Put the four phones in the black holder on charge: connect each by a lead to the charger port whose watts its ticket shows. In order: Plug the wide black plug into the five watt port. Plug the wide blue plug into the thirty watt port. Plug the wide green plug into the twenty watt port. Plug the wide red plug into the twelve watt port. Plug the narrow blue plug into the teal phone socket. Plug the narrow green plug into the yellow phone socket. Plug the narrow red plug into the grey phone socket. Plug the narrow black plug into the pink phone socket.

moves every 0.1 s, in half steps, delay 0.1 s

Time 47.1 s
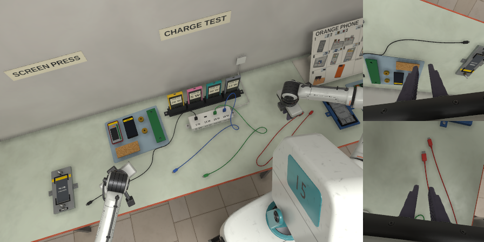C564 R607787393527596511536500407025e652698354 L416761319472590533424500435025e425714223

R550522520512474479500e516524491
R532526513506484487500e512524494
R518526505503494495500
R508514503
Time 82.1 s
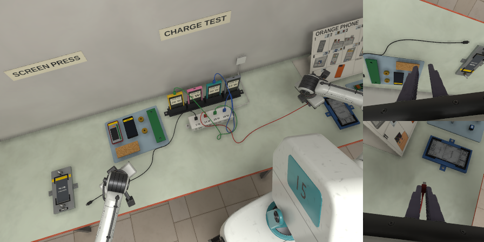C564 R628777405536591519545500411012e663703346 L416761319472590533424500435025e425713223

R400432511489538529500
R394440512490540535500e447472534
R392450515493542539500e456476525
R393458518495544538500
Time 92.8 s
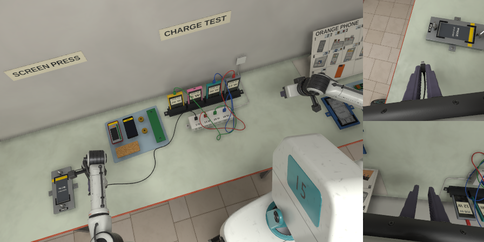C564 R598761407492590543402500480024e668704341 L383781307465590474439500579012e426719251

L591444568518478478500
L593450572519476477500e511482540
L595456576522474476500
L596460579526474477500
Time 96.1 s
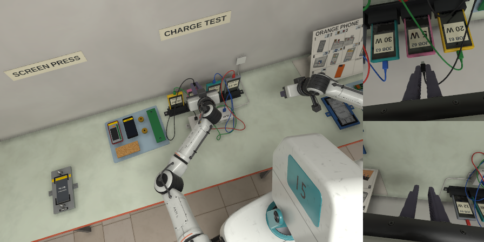C564 R598761407491590543402500480024e668704341 L495756421476549584404500472012e471735302

L500516500
L500516500498500499500
L501518498496500499500
hold
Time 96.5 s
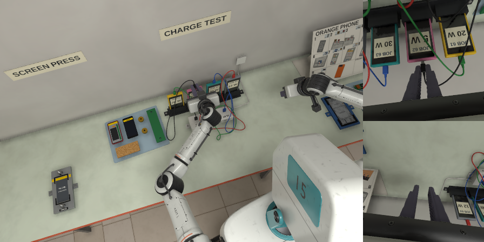C564 R598761407491590543402500480024e668704340 L495760421476548585404501473012e471737302

hold
L500510500
hold
L500512500
L500518500497500498500
L498524499
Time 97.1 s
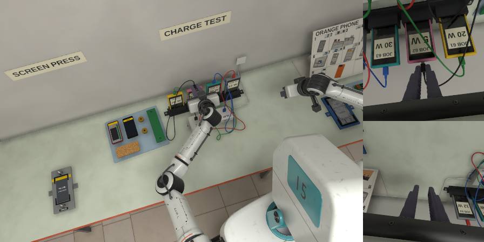C564 R598761407491590543402500480024e668704341 L496760421476548584404501473012e471738302

L498530499492500497500
L500536497490500498500
L500532497
L500528497
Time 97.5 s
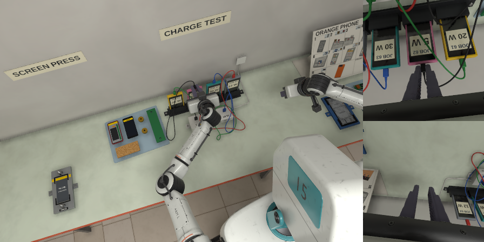C564 R598761407491590543402500480024e668704340 L496761421477549584404501473012e471738302

L498516499496498499500e497496500
L498504499500498500500
L498500499500500500500
hold
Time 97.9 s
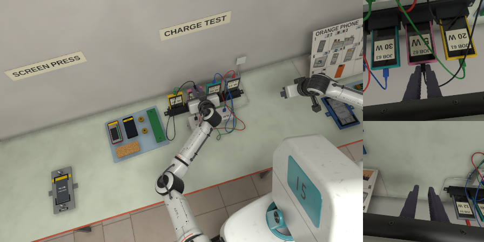C564 R598761407491590543402500480024e668704340 L496761421476548585404501472012e471738302

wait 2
L499500502500500500540
L499500502500500500540
L500500500500500500540
L498500499500500500540
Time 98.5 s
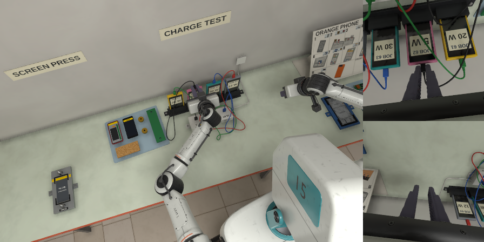C564 R598761407491590543402500480024e668704341 L496761421477548585404501473012e471738301

L500500500500500500530
hold
hold
hold
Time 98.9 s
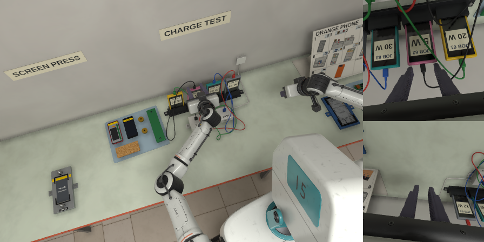C564 R598761407491590543402500480024e668704341 L495761421477548585404501473053e471738301

L500498497
L504492483
L508482467
R500500500 L513470450
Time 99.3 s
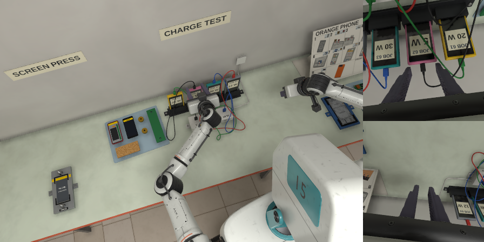C564 R598761407491590543402500480024e668704341 L496760420477548585404501473061e470738301

L516460438
L520452429e474490489
L522446423
L521446424
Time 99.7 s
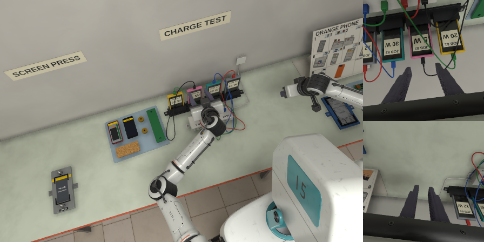C564 R598761408491590543402500480024e668704341 L499752407477548585404501473061e464738298

L519450430
L517454441
L514460451
L512470462
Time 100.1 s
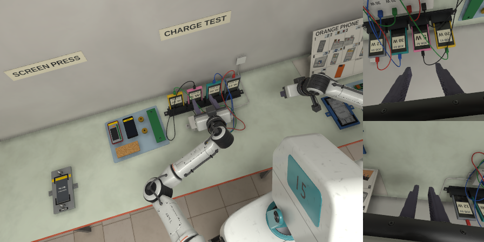C564 R598761407491590543402500480024e668704341 L504741391477548585404501473061e461737296

L509478472
L505488486
hold
hold
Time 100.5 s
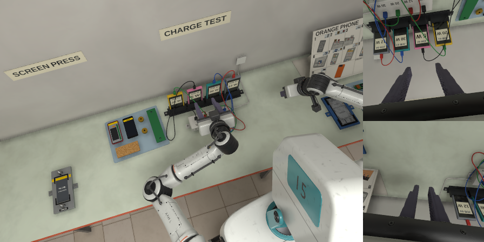C564 R598761407491590543402500480024e668704341 L505736385477548585404501473061e461735297

hold
hold
hold
hold
